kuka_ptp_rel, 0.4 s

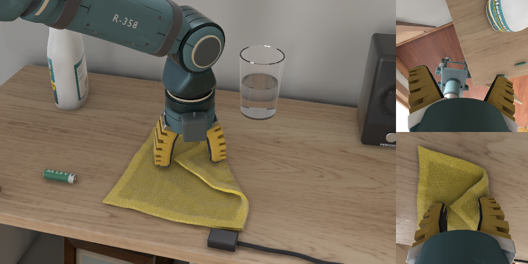R joints 29 64 11 51 -26 57 -64, 676 -433 822, 7 8 -99, 78 -63 0, 55. L joints -27 43 -2 93 -20 55 38, 547 -26 1000, 0 0 -100, 0 -100 0, 87. Torso joints 97. Camera 198 -884 1292, 62 56 -55, 67 -74 1

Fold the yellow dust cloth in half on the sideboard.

R: PTP_REL {A1 0.01, A2 0.19, A3 0.03, A4 -0.45, A5 0.03, A6 0.23, A7 -0.14}
R: GRIP(45.0)
